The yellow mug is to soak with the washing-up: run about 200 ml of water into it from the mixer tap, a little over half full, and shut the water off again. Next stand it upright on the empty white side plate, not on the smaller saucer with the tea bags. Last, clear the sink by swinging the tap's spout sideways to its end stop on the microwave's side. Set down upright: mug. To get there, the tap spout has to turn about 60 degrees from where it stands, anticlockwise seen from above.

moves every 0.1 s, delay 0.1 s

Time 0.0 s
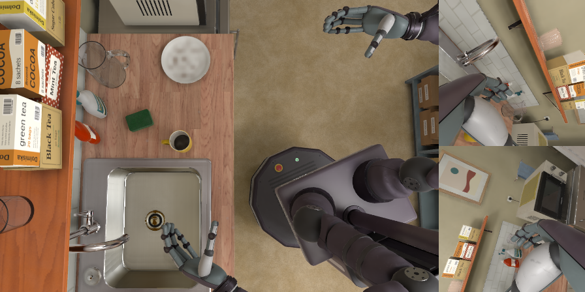C584 R576676334417488446445534577114t515476637i521609641m504609641r487610636l472611618e686663269 L481684219482494598590459514114t515524637i521391641m504391641r487390636l472389618e603666189

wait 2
L498500502500499501500
L494500506499499502500
L489501511498498503500
L484502515498497504500
L479503520497495505500
L476504524496494506500
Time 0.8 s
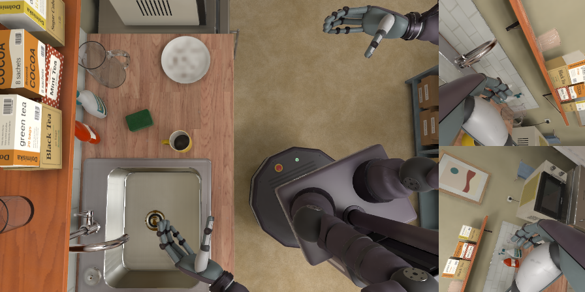C584 R576676334417488446445534577114t515476637i521609641m504609641r487610636l472611618e686663269 L477685223479495598591463518114t515524637i521391641m504391641r487390636l472389618e600665189

L475506528495493507500
L474509532494492507500
L474513535492491506500e484497494
L475516538491490505500e483497495
L478520540489489505500
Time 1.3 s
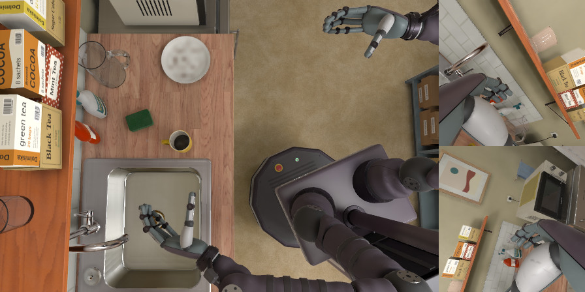C584 R576676334417488446445534577114t515476637i521609641m504609641r487610636l472611618e686663269 L465689236469502595592475531114t515524637i521391641m504391640r487390636l472389618e593664187

L483524540487488503500
L488530540485488501500
L494534539484488500500e479496499
L501539538482489498500e477497497
L506542535481489496500e475497499
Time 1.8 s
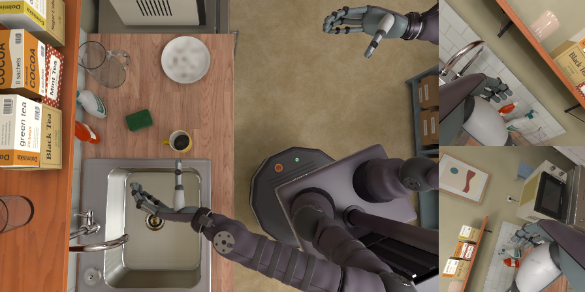C584 R576676334417488446445534577114t515476637i521609641m504609641r487610636l472611618e686663269 L457702253453520586585486550114t515524637i521391641m504391640r487390636l472389618e584662186

R501499499 L509550533481489491500e468495506
L509558532483488487500e458494512
L510562531486488485500e450495517
L512562527487488486500e447497521
L515557521487488487500
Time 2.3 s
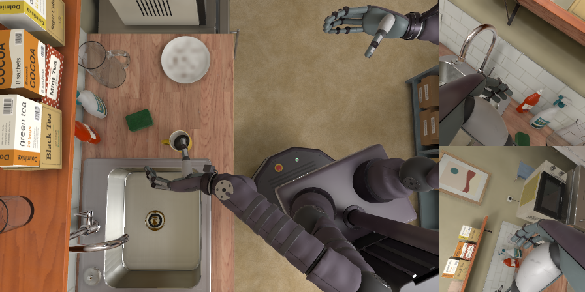C584 R576676334417488446445534577114t515476637i521609641m504609641r487610636l472611618e686663269 L460724265445546570575489566114t515524637i521391641m504391640r487390636l472389618e571660190

L518551516487488489500
L520544511487489491500
L521538508488491492500
L521532505488492494500
L519526503490493495500
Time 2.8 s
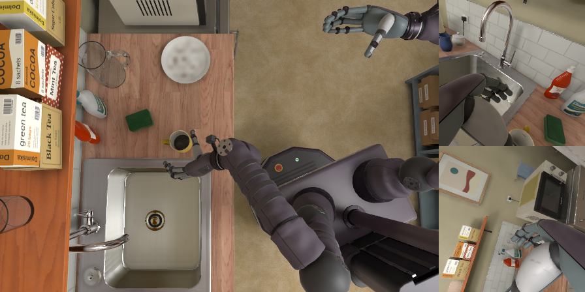C584 R576676334417488446445534577114t515476637i521609641m504609641r487610636l472611618e686663269 L468749272445568548560493580114t515524637i521391641m504391640r487390636l472389618e548661202

L518520502491494496500
L515515502493496497500
L512510501494497498500
L508506500
hold
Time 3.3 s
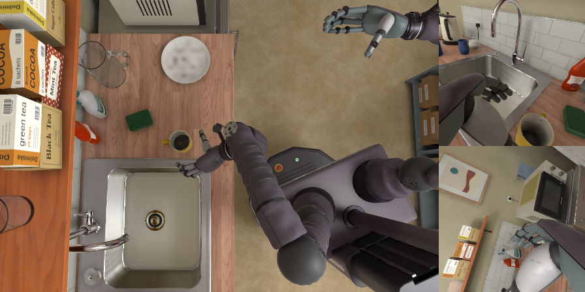C584 R576676334417488446445534577114t515476637i521609641m504609641r487610636l472611618e686663269 L475758272445576535553500585114t515524637i521391641m504391640r487390636l472389618e540663207

hold
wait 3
L501499498
hold
L501499498
hold
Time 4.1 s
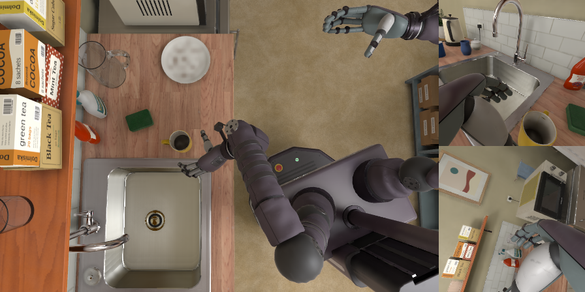C584 R576676334417488446445534577114t515476637i521609641m504609641r487610636l472611618e686663269 L475758272445576534553500585114t515524637i521391641m504391640r487390636l472389618e541663207

hold
L498503501t500496502i500505500m500505500r500505500l500504502
L495508504
L489516508500500499500i500505500m500505500r500505500
L484523511t500493501i500505500m500505500r500505500l500507501
L481527513t500493501i500505500m500505500r500505500
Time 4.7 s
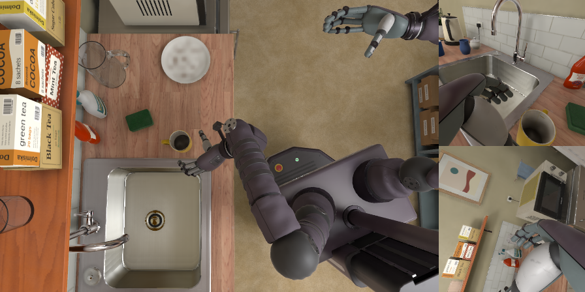C584 R576676334417488446445534577114t515476637i521609641m504609641r487610636l472611618e686663269 L474761274445577534553500585110t515521639i521396641m504395640r488395636l472393620e537665209

L481528513t500494500i500505500m500505500r500505500
L481526512t500496500i500505500m500505500r500505500l500503500
L482525510t500496501i500502500m500501500r500504500
L486520508t500486502i500508500m500504500
L490515506t499500500i500501500m500502500
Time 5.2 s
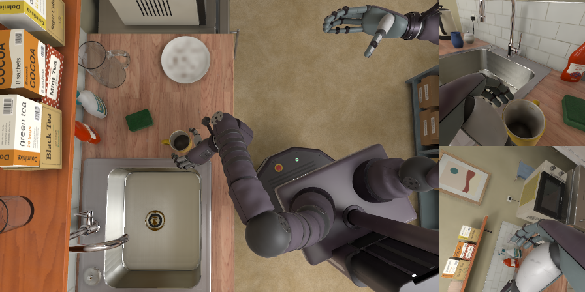C584 R576676334417488446445534577114t515476637i521609641m504609641r487610636l472611618e686663268 L465773279446577534553500585094t515512640i521403641m504403640r488403636l472401621e525672218

Lt500503499
hold
hold
Lt500496500i500505500m500505500r500505500l500504499
hold
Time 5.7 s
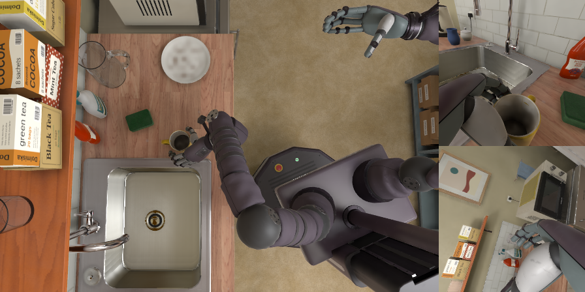C584 R576676334417488446445534577114t515476637i521609641m504609641r487610636l472611618e686663268 L462777281446577534553500585092t515511640i521404641m504405640r488404636l472402621e521674221

Lt500496500i500505500m500505500r500505500l500504500
Lt500497500i500505500m500505500r500505500l500506500
Lt500497500i500505500m500505500r500505500
Lt500496500i500505500m500505500r500505500l500505500
Lt500496500i500505500m500505500r500505500l500505500
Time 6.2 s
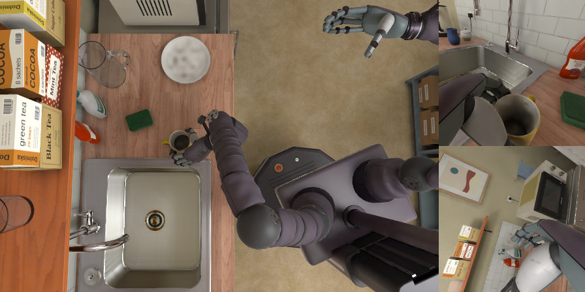C584 R576676334417488446445534577114t515476637i521609641m504609641r487610636l472611618e686663268 L462777281446577534553500585076t515505640i521413641m504413640r488412636l472411621e521674221

Lt500496500i500505500m500505500r500505500l500505500
Lt500501500i500505500m500501500r500505500l500505500
Lt500499500i500501500r500505500l500504500
Lt500484500i500507499m500504499
Lt501467498i499514497m500509498
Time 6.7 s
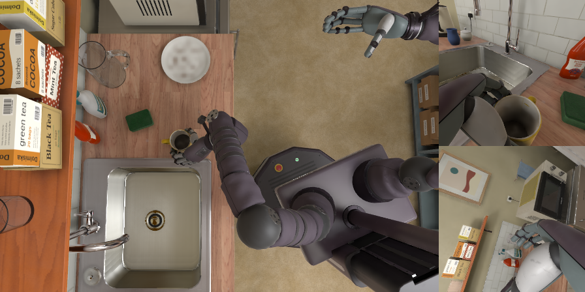C584 R576676334417488446445534577114t515476637i521609641m504609641r487610636l472611618e686663268 L462777281446577534553500585072t515504640i521418641m504416641r488419636l472418621e521674221

Lt502457495i499521496m500512498r500506499
hold
Lt502458493i499524495m500515497l500503500
hold
hold
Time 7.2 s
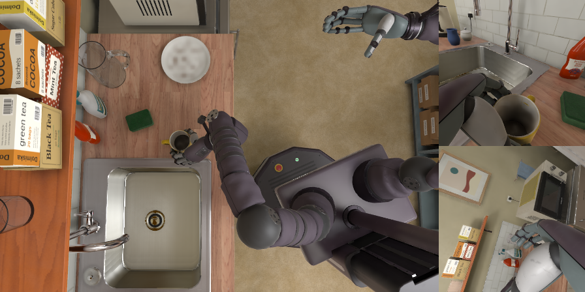C584 R576676334417488446445534577114t515476637i521609641m504609641r487610636l472611618e686663268 L462777281446577534553500585067t516499640i521418640m504416640r487420636l472421621e521674221

L500494499
L499487498
L498474494500499500500
L496465488500498500500
L489462473500497500500
